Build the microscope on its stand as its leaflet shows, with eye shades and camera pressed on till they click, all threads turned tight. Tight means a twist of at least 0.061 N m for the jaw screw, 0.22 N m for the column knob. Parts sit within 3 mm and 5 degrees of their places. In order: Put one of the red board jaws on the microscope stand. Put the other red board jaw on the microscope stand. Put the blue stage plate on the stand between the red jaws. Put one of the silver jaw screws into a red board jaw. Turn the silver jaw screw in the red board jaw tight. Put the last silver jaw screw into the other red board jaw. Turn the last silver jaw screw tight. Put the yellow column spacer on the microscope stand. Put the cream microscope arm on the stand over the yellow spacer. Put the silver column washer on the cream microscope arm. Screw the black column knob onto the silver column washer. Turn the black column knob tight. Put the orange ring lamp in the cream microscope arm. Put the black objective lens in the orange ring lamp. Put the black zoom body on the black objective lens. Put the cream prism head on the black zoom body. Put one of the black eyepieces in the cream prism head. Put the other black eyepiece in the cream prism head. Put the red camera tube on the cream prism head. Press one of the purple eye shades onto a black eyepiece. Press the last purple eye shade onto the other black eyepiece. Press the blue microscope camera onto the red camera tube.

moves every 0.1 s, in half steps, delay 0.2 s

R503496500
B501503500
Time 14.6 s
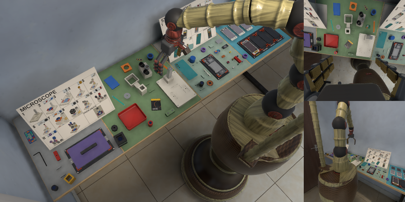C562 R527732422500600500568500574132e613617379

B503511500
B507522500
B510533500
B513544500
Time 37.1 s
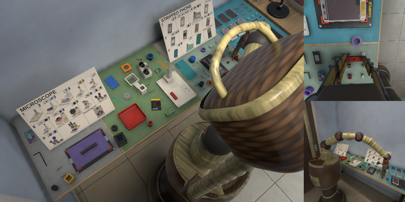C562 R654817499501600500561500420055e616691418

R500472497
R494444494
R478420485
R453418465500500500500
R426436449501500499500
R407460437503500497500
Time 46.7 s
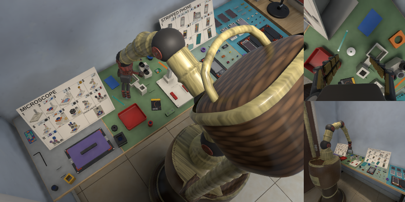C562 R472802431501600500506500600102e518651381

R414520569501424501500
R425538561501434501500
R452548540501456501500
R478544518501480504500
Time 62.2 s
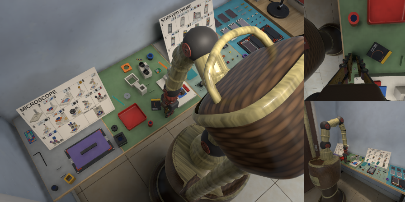C562 R532814395500600500440500580014e543642375

R503500500500500500493
hold
R503498500500500500495
hold
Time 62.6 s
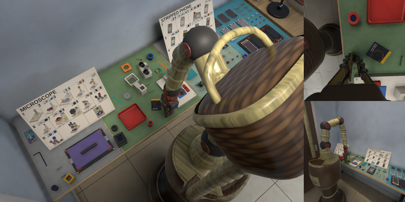C562 R532814396500600500440500580010e543642375

hold
hold
hold
hold
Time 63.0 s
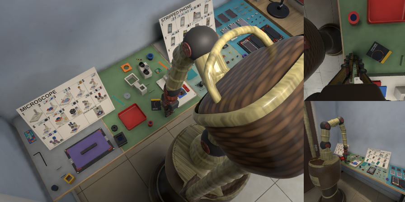C562 R532814396500600500440500580007e543642375

hold
hold
R501478499
R501456501500498500500
R507438516500482500500
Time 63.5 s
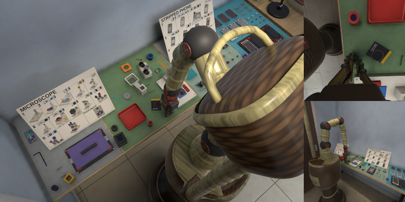C562 R532814396500600500440500580007e544642375

R516440531500464500500
R523456553500446500500
R527476566500434500500
R528490573500428500500
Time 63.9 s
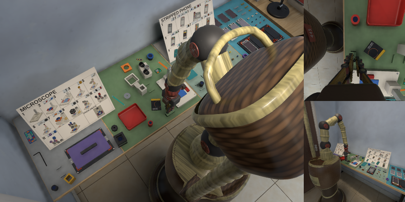C562 R534803400500600501428500569007e550634369

R528494573500428500500
R528502570500428500500
R527508566503430500500
R522520546503448500500
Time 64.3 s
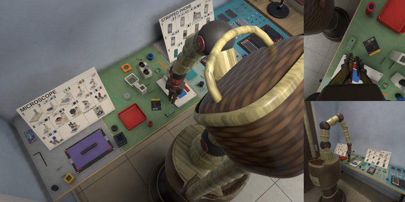C562 R539801415500600500403500526007e554636376

R512526524501472499500
R504520507501488499500
R500506500
hold
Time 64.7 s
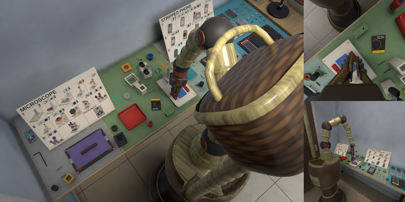C562 R543806424500600500400500495007e555640383

hold
hold
hold
R500500497
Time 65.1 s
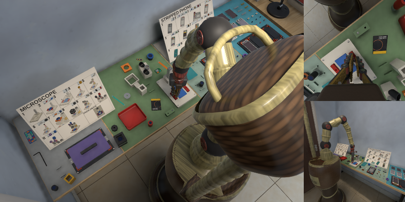C562 R543806424500600501400500494007e555640383

R502504496501500501500
R502506496
R502504496
R500504497
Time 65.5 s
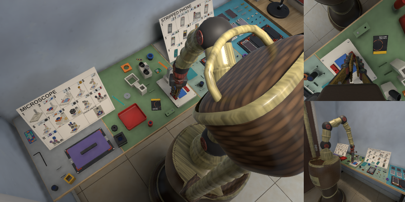C562 R543807424499600501400499494007e555641384

R500504497
R500502497
hold
hold
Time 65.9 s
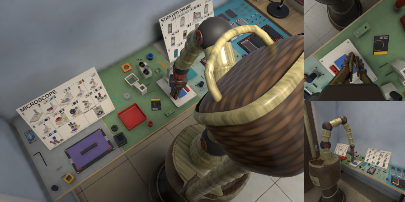C562 R543809424499600501400499494007e554642384

hold
R501498499
R501502499
R500506497
R500510497
R500508497
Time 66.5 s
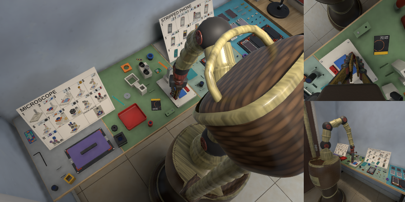C562 R543810423499600501400499494007e554643385

R500504497
hold
hold
R499500499500548500500
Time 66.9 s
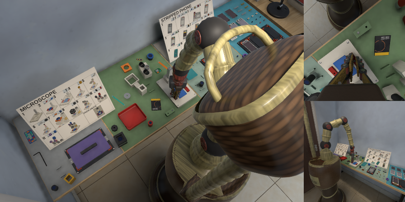C562 R543811423499600501400499494007e554644386

R494500500500594500500
R494500500500618500500
R494500503500620500500
R496500504500622500500
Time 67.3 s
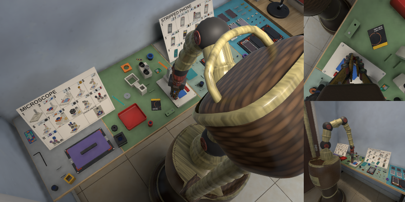C562 R542811424500600501410499544007e553644386

R496500504500624500500
R498500504500626500500
R500500506500628500500
R503500506500626500500
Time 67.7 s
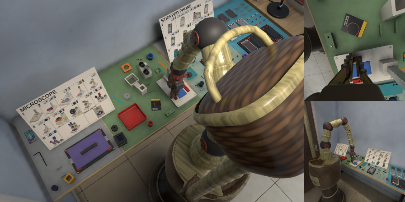C562 R541811425501600501465499594007e552644386

R504500504503626500500
R504500504503626500500
R506500503500626500500
R507500502500626500500
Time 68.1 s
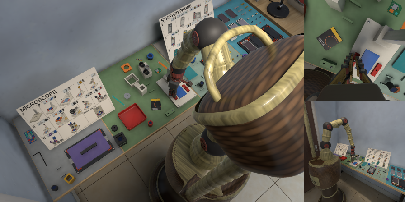C562 R541811426501600500560499580007e553645387

R508500500500628500500
R507500499500628500500
R509500497500626500500
R507500496501626499500
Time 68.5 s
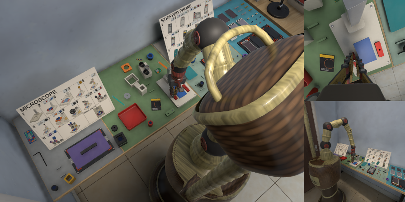C562 R543811427501600499600500504007e554645387

R507500493501626499500
R506500492500626500500
R506500492500626500500
R503500492500626500500
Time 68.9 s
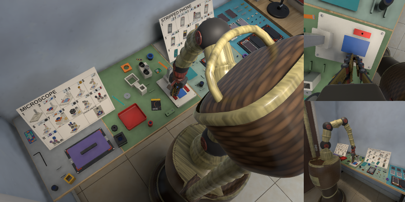C562 R544811426499600499567500426007e555645387

R502500490500626500500
R499500490500626500500
R497500491499628499500
R497500491499626499500
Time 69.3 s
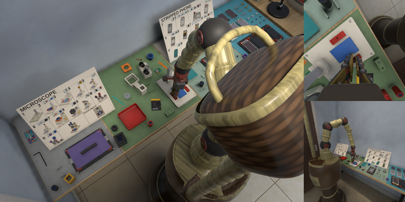C562 R545811425498600500485500401007e556644387

R496500493500624500500
R496500496500586500500
R497500497500540500500
hold
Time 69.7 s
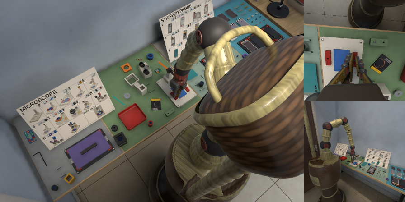C562 R544811424499600501419500442007e555644386

hold
R501500499500500500507
hold
hold
hold
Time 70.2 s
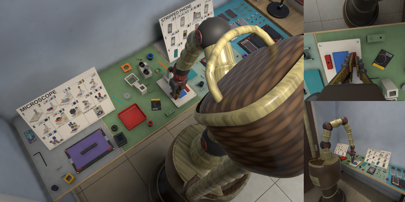C562 R544811424499600501416500445007e555644386

hold
hold
R499498499500496500500
R500494500500460500500
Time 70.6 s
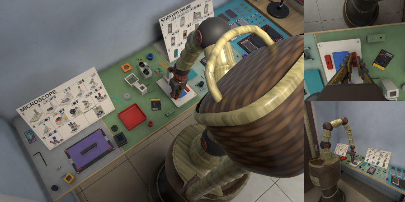C562 R544811424499600501416499445014e555644387

R503494500500414497500
R506494503500384497500
R503496503500378500500
R501496504500376500500
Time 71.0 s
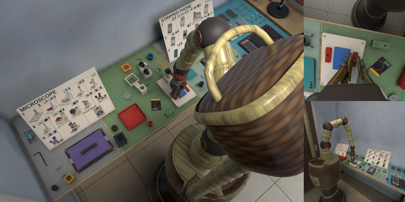C562 R544811424500600500453500411014e554644387

R501498504500376500500
R498498504500376500500
R497496503500376500500
R496496504500376500500
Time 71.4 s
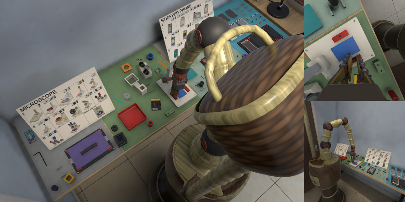C562 R544811426500600500528500404014e555644387

R494496503500376500500
R494498500500376500500
R494496500501376501500
R494496497500376500500
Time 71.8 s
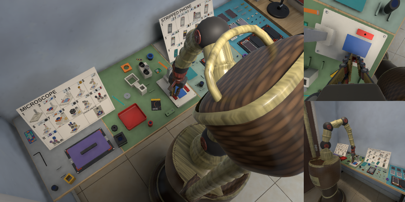C562 R543811427500600500596500471014e554645387

R494496497500376500500
R494498494500376500500
R494498494500376500500
R496498493500376500500
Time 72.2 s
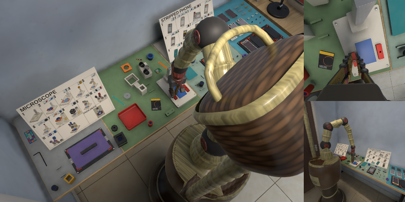C562 R542811427500600500584500555014e553645387

R496496493500376500500
R499496490500376500500
R499496490500376500500
R502498490500376500500
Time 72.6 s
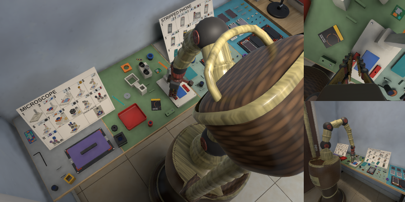C562 R541811425500600500511500599014e553644387

R503498492500376500500
R506496492500376500500
R506496494500376500500
R506498494500376500500
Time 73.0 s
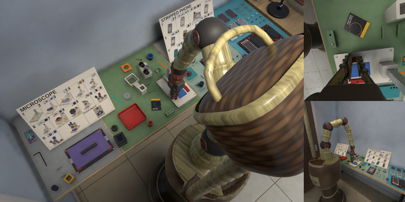C562 R542811424500600500430500572014e553644386

R506500494500378500500
R504500496500414500500
R503498497500462500500
hold
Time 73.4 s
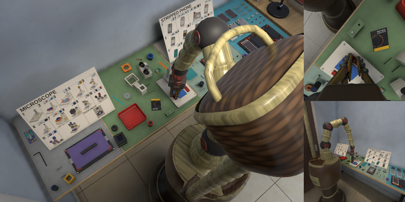C562 R543811424500600500400500505014e553644386

hold
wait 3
R499496496
hold
hold
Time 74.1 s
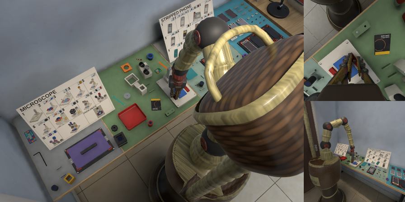C562 R543811424500600500400500498014e553644387

hold
R501496499500500500486
hold
hold
R500498497
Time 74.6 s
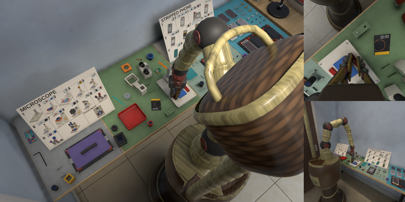C562 R543811423500600500400500498014e553644386

hold
hold
hold
hold
